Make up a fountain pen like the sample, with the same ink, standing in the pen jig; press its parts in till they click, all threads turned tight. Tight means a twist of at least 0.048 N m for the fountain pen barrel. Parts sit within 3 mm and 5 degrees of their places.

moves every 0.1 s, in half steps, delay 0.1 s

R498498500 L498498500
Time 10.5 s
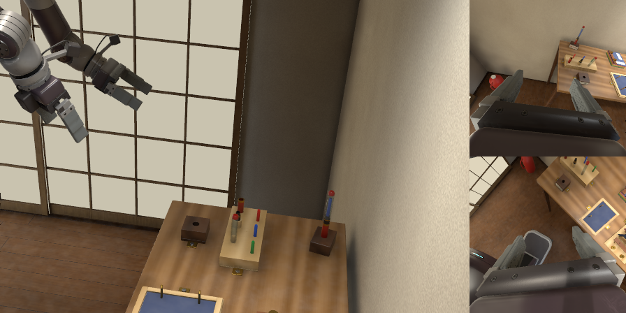C529 R428639518529590533575500434094e354550488 L453664612586550489488499401094e372576600

B504499495
B513496482
L502500498 B525492464
R510504495 B536489449
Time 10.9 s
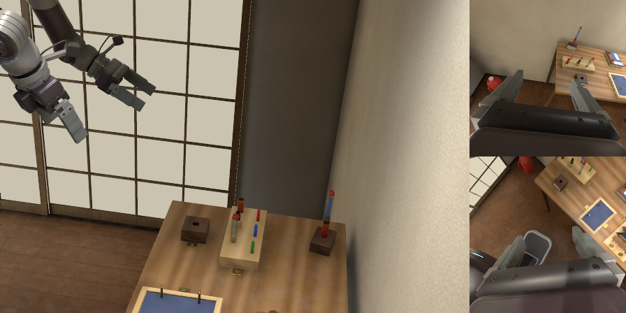C529 R431639513531590531571499430094e356550487 L460664606585550485483499402094e380576598

B544486437
B548484432
B548484432
B543486438
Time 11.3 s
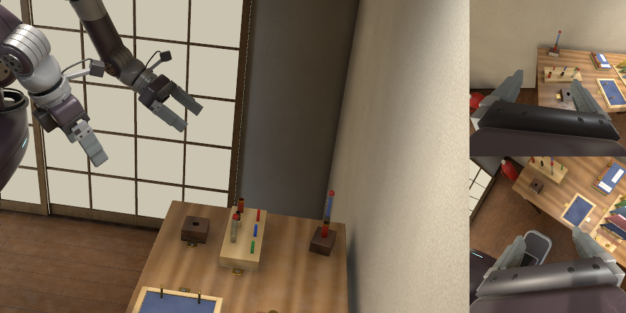C529 R447640492536590525557500418094e367550481 L494665578581550469465499407094e411576585

B535488449
B525492464
R492496503 B512496483
hold
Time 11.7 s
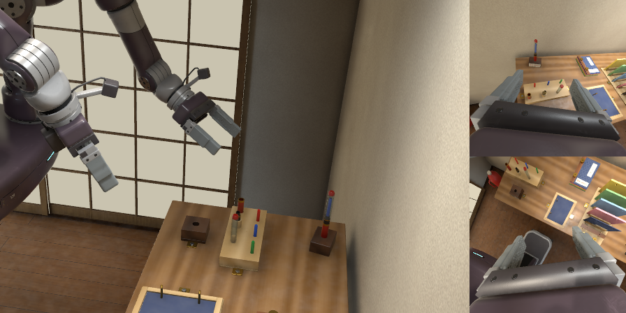C529 R454640477538590521547500412094e372550476 L509665558577551460454499411094e428576575

hold
hold
hold
hold
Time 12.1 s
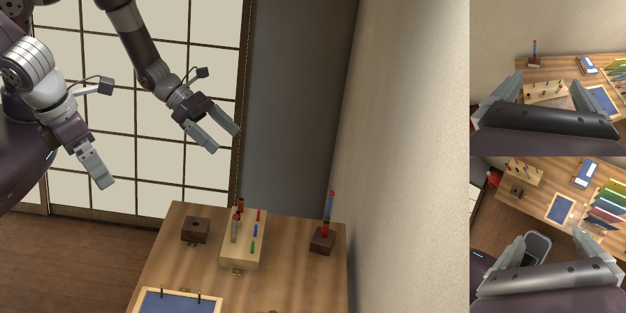C529 R452639479539590521548500412094e372550476 L508664559577550460455499411094e428576575

hold
hold
hold
hold
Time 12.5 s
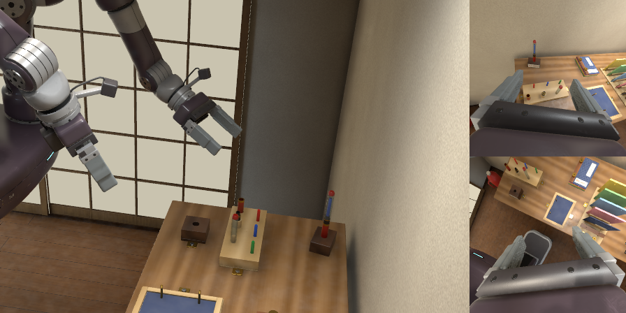C529 R453639478538590521548500412094e373550476 L508664559577550460455499411094e428576575

L502500506496494502500
L509506517489482509500
L514510533481468513500
L517518549471454520500
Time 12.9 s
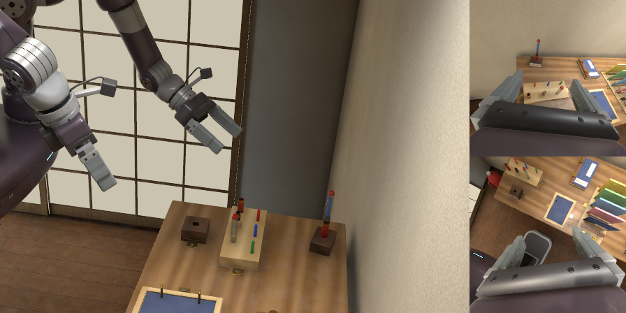C529 R453639478538590521548500412094e373550476 L510666562578552466466490407094e429577575

L518524563460438525500
L517530575450424528500
L510538584440410530500
L500548588430396531500
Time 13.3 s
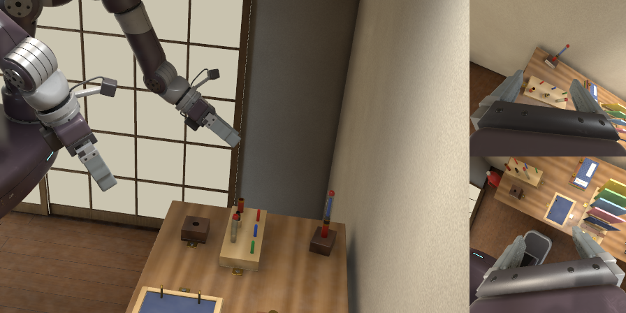C529 R453639478538590521548500412094e372550476 L514673580578561491529451417094e433578577

L488556587420384532500
L473564580412372528500
L460570565407360524500
L451572545403352523500
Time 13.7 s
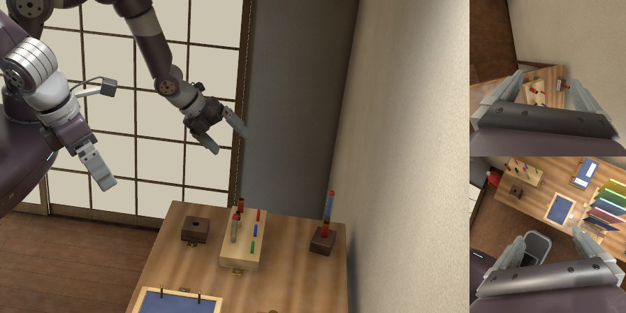C529 R453639478538590521548500412094e372550476 L509685594564576512577436498094e439581579

L447572522401344521500
L448568498401340519500
L454562473403340517500
L467552452405340517500
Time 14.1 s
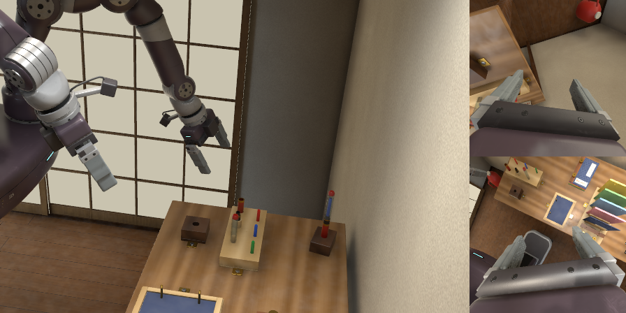C529 R453639478538590521548500412094e372550476 L499700594537593508520484597094e444586581

L484540437407342518500
L503528430409348520500
L521514428413356520500
L536500433415366520500
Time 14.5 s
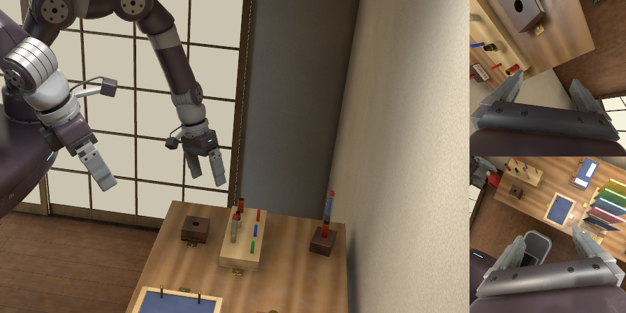C529 R453639478538590521548500412094e372550476 L499707580528594481421534552094e451591583

L546490441419380520500
L553482454425394517500
L554480464431408515500
L551478476439422512500
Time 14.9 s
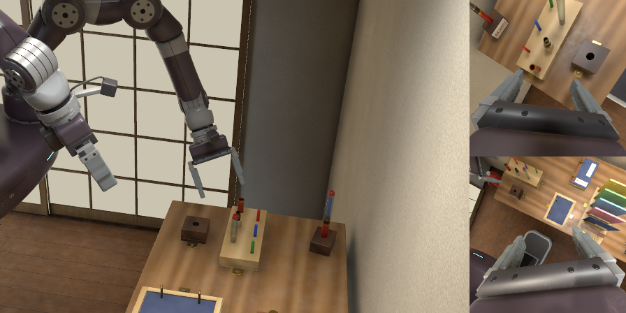C529 R453639478538590521548500412094e372550476 L511704569542580458413521454094e455595585

L543478485449438510500
L536480492458452507500
L524486496472468504500
L512492497484482503500
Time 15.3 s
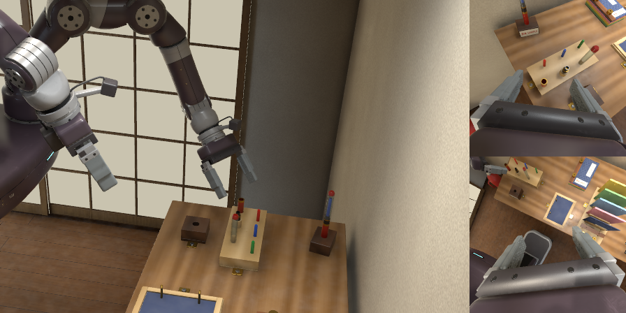C529 R453639478538590521548500412094e373550476 L518701567551572453431502428094e456598586

hold
hold
hold
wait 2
L496496500
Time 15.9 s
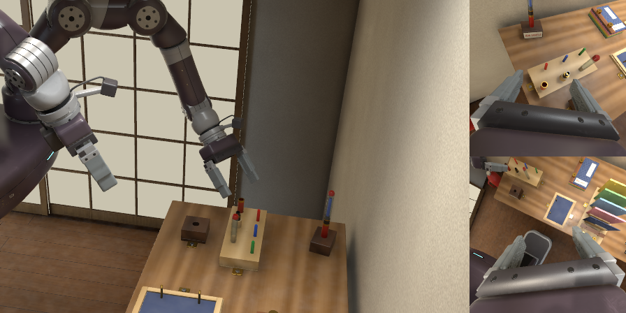C529 R453639478538590521548500412094e373550476 L518701567552571452433500426094e457598586

hold
hold
L498498498500500500460
L498498498500500500460
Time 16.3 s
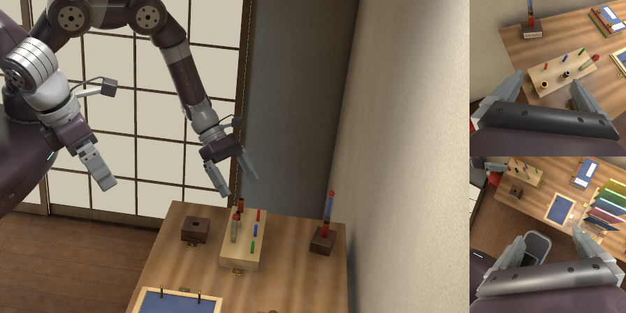C529 R453639478538590521548500412094e373550476 L518701567552571452433500426089e456598586

L498498500500500500460
L498498500500500500480
hold
hold
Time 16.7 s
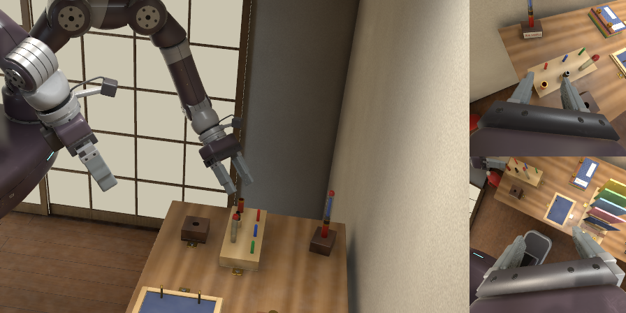C529 R453639478538590521548500412094e373550476 L518701567552571452433499426052e456598586

hold
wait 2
L500502498
L504510498502500500500
L506520500
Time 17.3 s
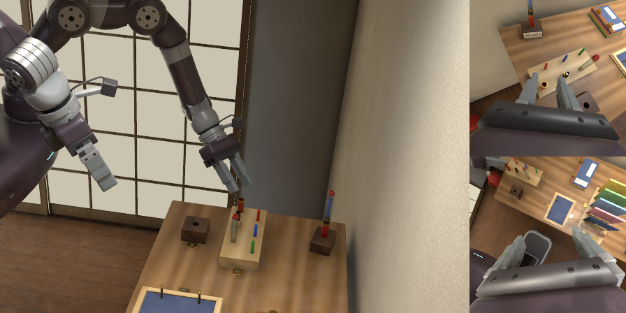C529 R453639478538590521548500412094e373550476 L518701567552571452433500426038e457599586

L504526500
L500534500
L498540498
L498536500
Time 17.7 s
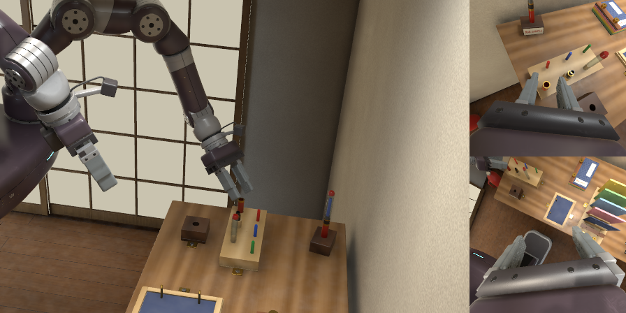C529 R453639478538590521548500412094e372550476 L519708567552571453433500426038e459605587

L498526500
L498514500
hold
hold
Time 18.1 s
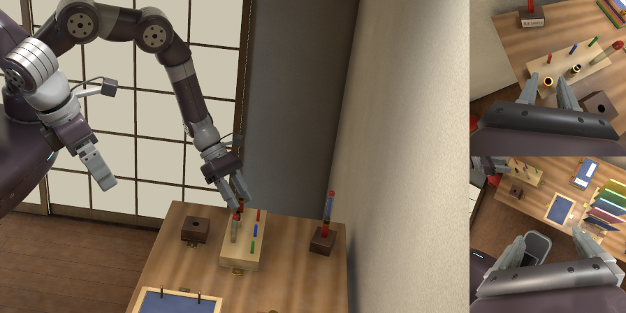C529 R453639478538590521548500412094e373550476 L519713567552571453433500426038e460609587

hold
hold
L498498500500500500462
hold
hold
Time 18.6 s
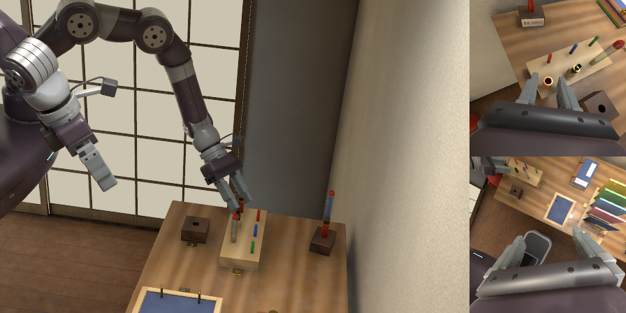C529 R453639478538590521548500412094e373550476 L519713567552571453433500426015e460609587

hold
L498490498
L498466498
L496446498
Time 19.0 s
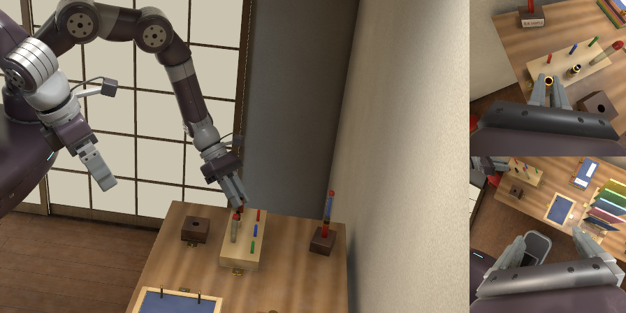C529 R453640478538590521548500412094e373550476 L519711567552571453433500426015e460607587

L491444493
L483454483
L459470463
L438484442
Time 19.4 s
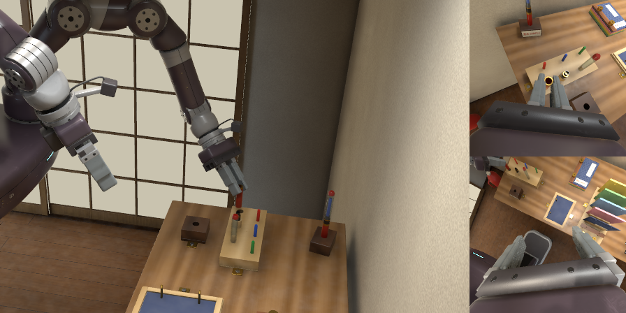C529 R453639478538590521548500412094e373550476 L515701564552571453433500426015e455597584

L425494429
L423498431
L438502444
L457506461
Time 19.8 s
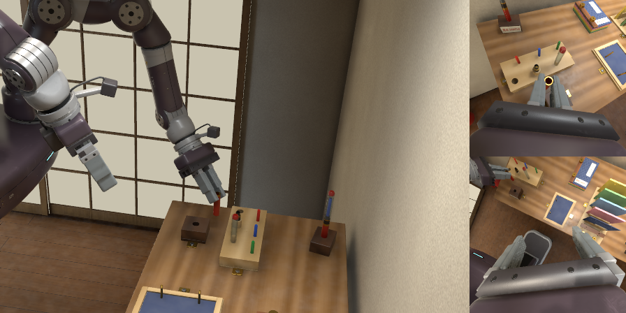C529 R453639478538590521548500412094e373550476 L501701550553571453433501426015e449593575

L479508481
L492508495
L498506500
hold
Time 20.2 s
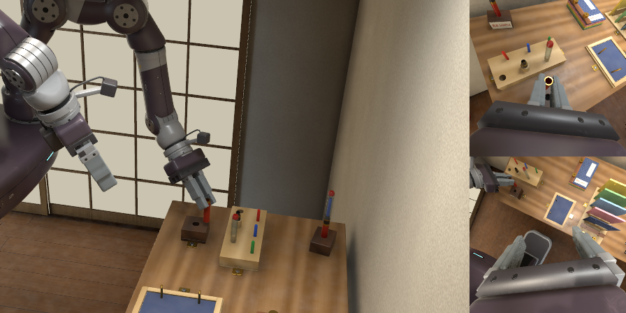C529 R453639478538590521548500412094e373550476 L498703548552571453433500426015e449595574

L498500500
hold
hold
L496500500e494500498
L480502503e488500503
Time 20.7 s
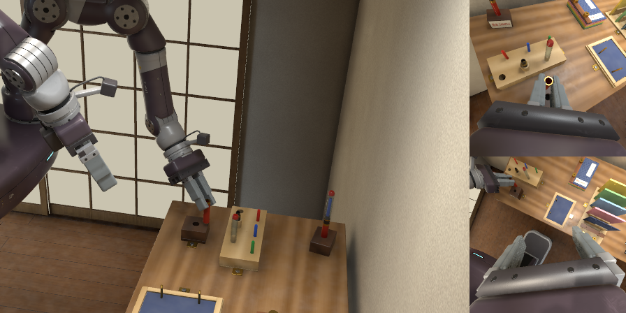C529 R453639478538590521548500412094e372551476 L498703548552571453433500426015e449595574

L466502506e486498505
L466504508e490498507
Re500498500 L476508506e494506504
L488516503
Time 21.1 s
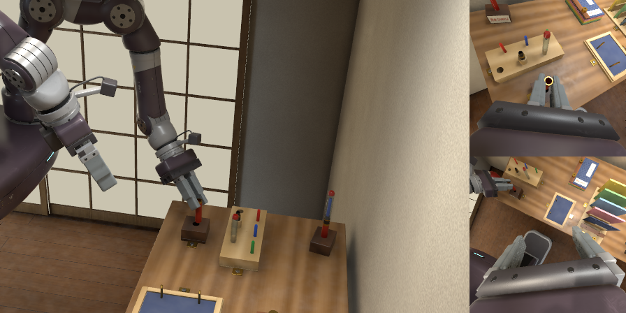C529 R453639478538590521548500412094e372551476 L492704549552571453433500426015e446595575

L496518500
L498514500
L498504500
hold
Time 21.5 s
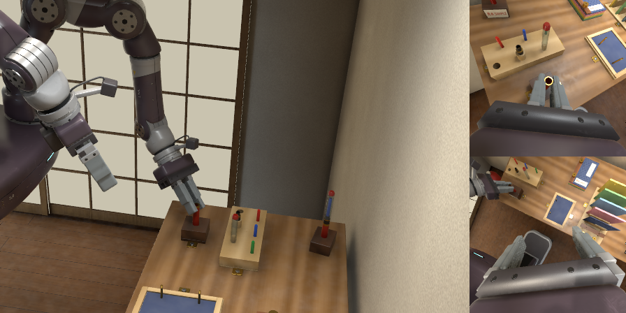C529 R453639478538590521548500412094e372551476 L492707549552571453433500426015e447598575

hold
L498514500
L498528500
L498530500
L498524500
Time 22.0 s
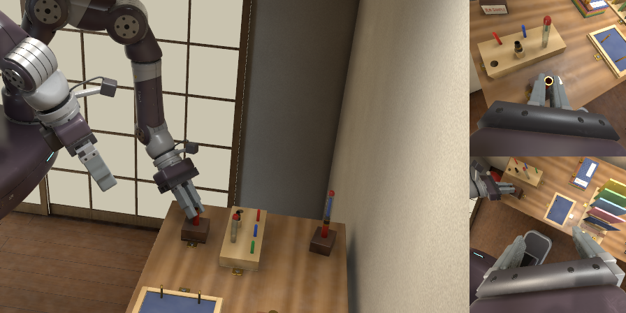C529 R453639478538590521548500412094e372551476 L492711549552571453433500426015e449602576

L498518500
L498522500
L498524500
hold
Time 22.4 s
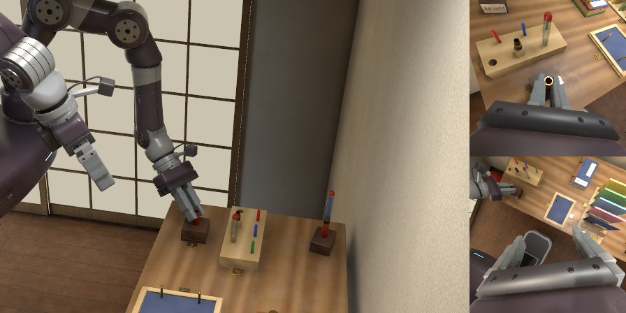C529 R452639478539590521548500412094e372551476 L492712550553570452433500426015e450604576

hold
L498512500
L498504498
L498500498
L496496500
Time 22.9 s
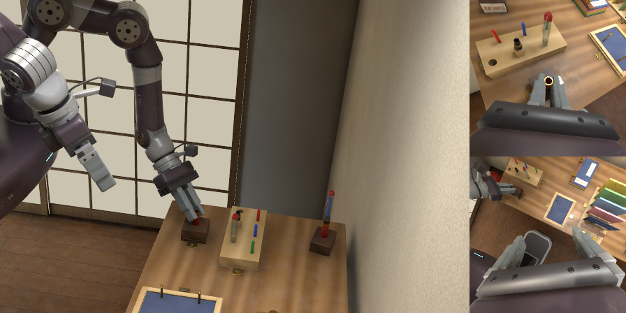C529 R453640478538590521548500412094e372551476 L492712549552571452433500426015e449603576

hold
hold
L496494500502500502500
hold
hold
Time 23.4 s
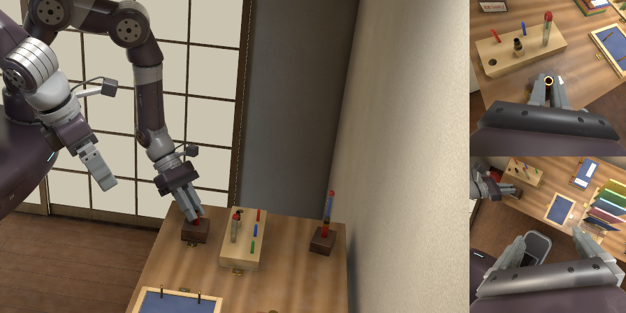C529 R453639478538590521548500412094e372551476 L492712550552571453433500426015e449603576

L498498500500500500500
hold
hold
hold
hold
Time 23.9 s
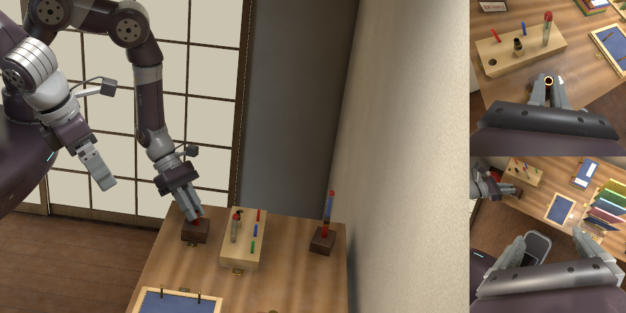C529 R453639478538590521548500412094e372551476 L492712550552571452433500426015e449603576

hold
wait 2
L498498500500500500517
hold
hold
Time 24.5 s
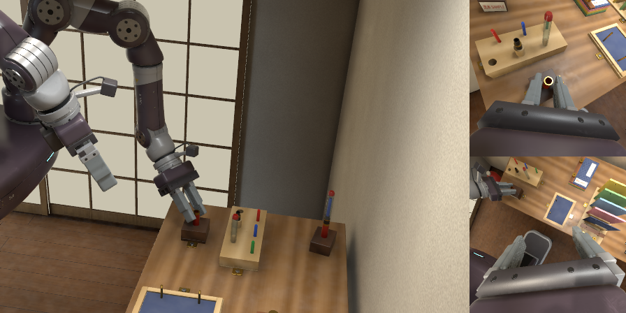C529 R453639478538590521548500412094e372551476 L492712550552571452433499426032e449603576

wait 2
L500480500502500500500
L500452498
L518434499
L548438501
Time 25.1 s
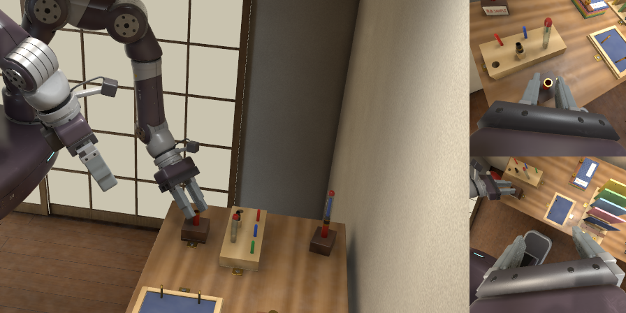C529 R453639478538590521548500412094e372551476 L493706550552571453433500426032e447595575

L580454502
L601472505
L595490506500500502500
L573502505
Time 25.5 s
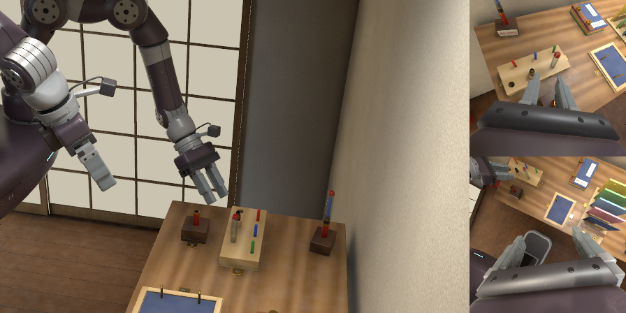C529 R453639478539590521548500412094e372551476 L510698550552571453433500426032e452594575

L542508503
L516506501
L500504500
hold
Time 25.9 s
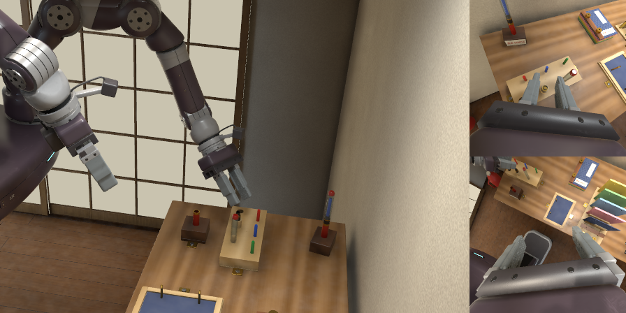C529 R453639478538590521548500412094e372551476 L518699551551572453433500426032e455596575

hold
hold
L498502500
L498518500
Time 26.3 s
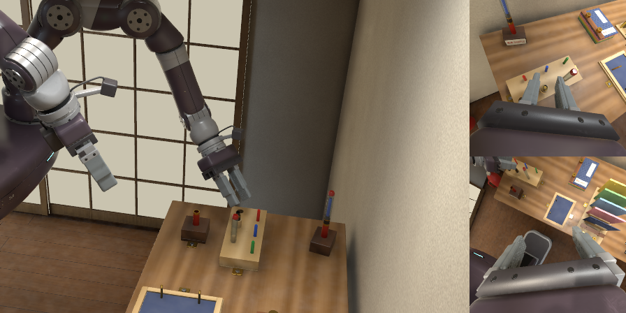C529 R453639478538590521548500412094e372551476 L518700551552572453433500426032e456597575

L498534500
L498534500
L500524500
L498512500
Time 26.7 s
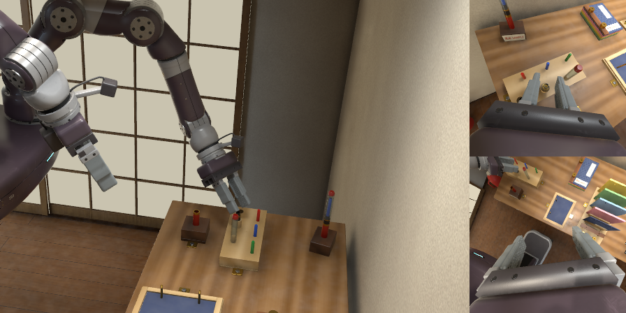C529 R453639478538590521548500412094e372551476 L518706551551572453433500426032e458602575

hold
hold
hold
L498498500500500500468
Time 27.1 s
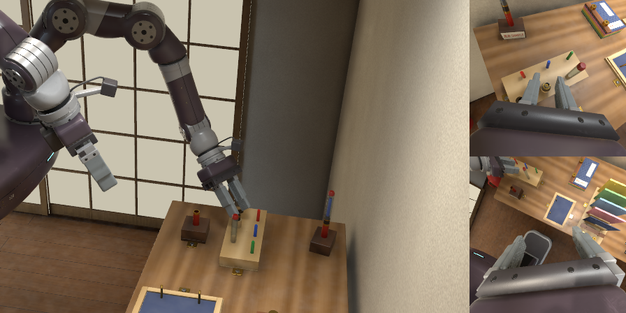C529 R453639478538590521548500412094e372551476 L518707551552572453433500426032e458603575

hold
hold
hold
L498492500
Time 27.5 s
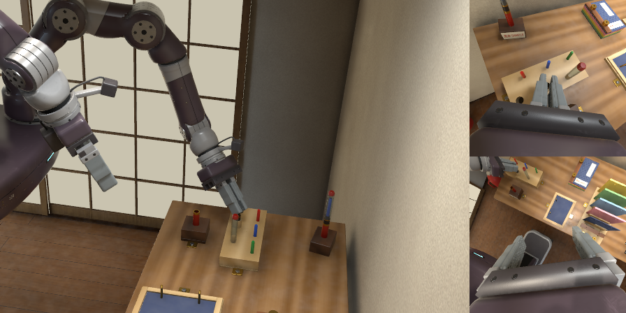C529 R453639478538590521548500412094e372551476 L518707551552572453433500426009e458603575

L498468498
L498440498
L498426498
L492430499
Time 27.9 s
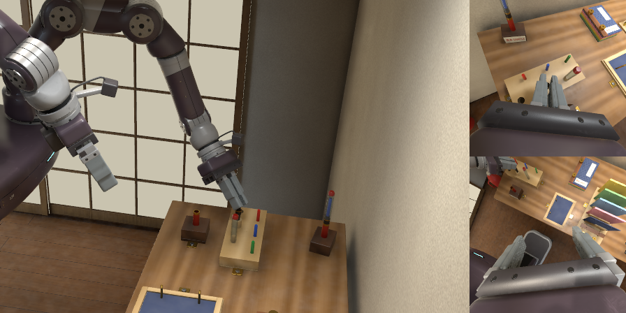C529 R453639478538590521548500412094e372551476 L518699551552572454433500425009e454595575

L466448496
L437464494
L411478492
L399486493
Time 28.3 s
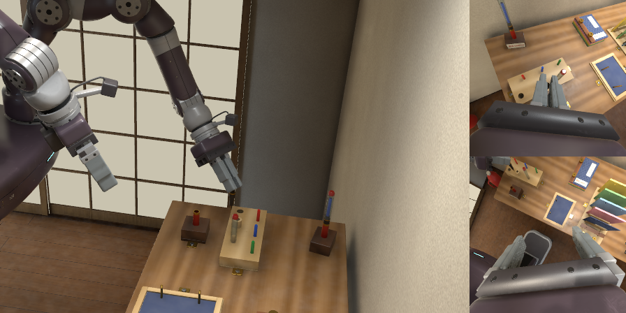C529 R453640478538590521548500412094e372551476 L510689550552572454433500425009e446585574

L411494494
L435500494
L466504496
L488506497
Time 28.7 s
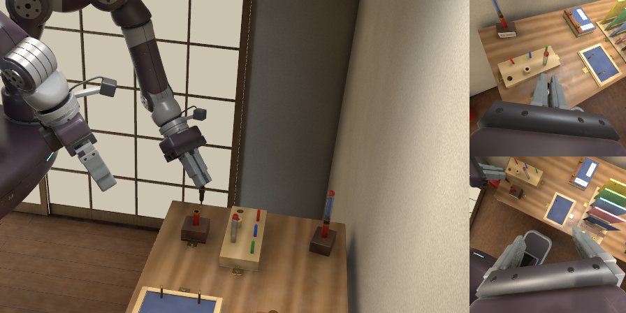C529 R453639478538590521548500412094e372551476 L493688549552572453433500426009e438582573

hold
hold
hold
L498512500
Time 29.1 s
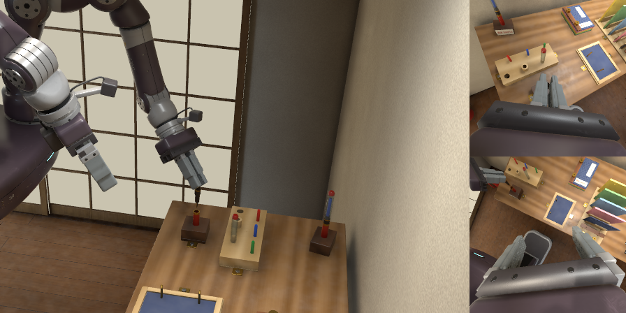C529 R453639478538590521548500412094e372551476 L493689549552572453433500426009e439582573

L498526500
L498528500
L498520502
L498518500
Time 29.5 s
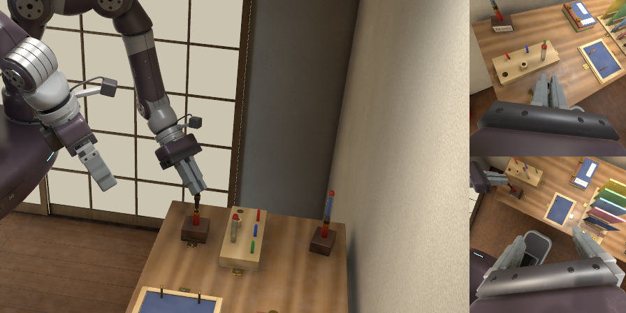C529 R453639478538590521548500412094e372551476 L493694549551572453433500426009e441587574

L498518500
L498512500
hold
hold
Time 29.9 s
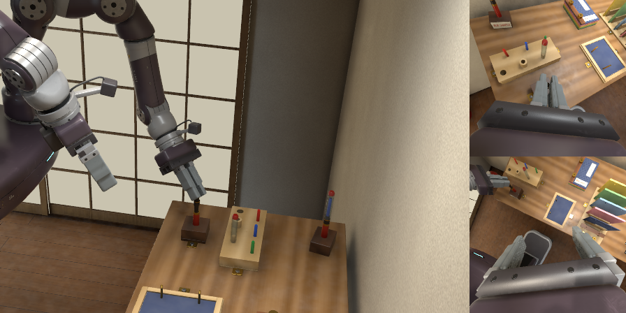C529 R453639478538590521548500412094e372551476 L493697549552572453433500426009e442589574

hold
L500512500
L500526500
L498530500
L498524500
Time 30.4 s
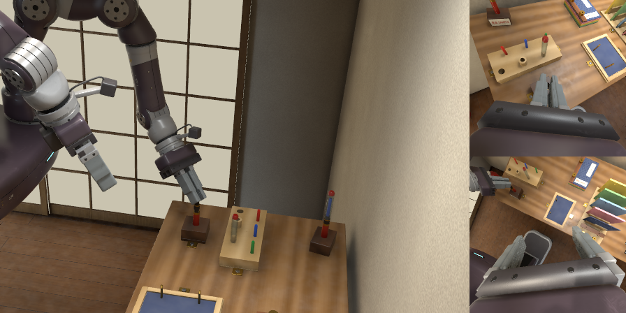C529 R453639478538590521548500412094e372551476 L493701549551572453433500426009e444593574

L498520500
L498522500
L498524500
hold
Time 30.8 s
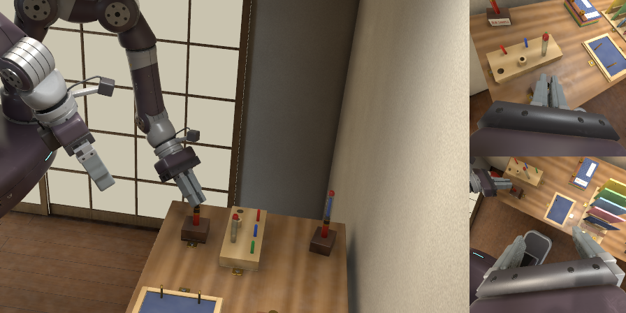C529 R452639478539590521548500412094e372551476 L493702549553570452433501426009e445595575

hold
L498514498
L498506498
L498500498
L498496500
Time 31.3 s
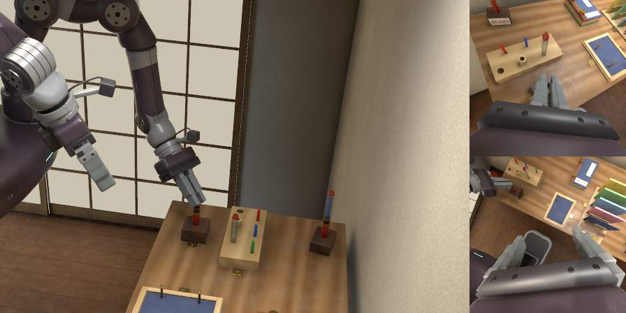C529 R453640478538590521548500412094e372551476 L493702549552571453433500426009e444594574

hold
hold
hold
L498496498500500500517
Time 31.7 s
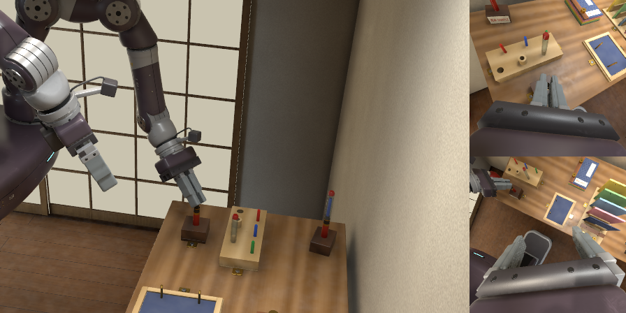C529 R453639478538590521548500412094e372551476 L493702549552572453433500426009e444593574

hold
hold
L498498500
L502490500
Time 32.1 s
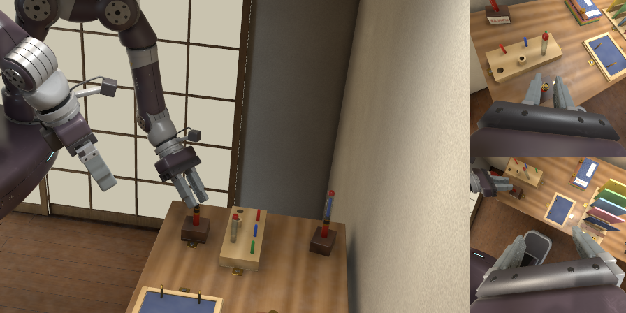C529 R453639478538590521548500412094e372551476 L493701549552572453433500426026e444593574

L508478499
L528476494500500498500
L559484488498500498500
L585494482498500498500
